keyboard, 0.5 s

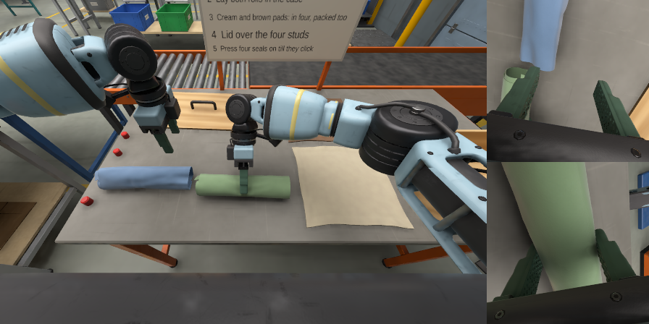R 2 439 253, 0 84 -54, -1 -54 -84, 56. L -191 333 329, 0 100 1, 0 -1 100, 61. Base. Head 0 53. Camera 477, 0 80 60, 100 0 0

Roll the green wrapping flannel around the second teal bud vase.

R> a1 f2 s35 x5
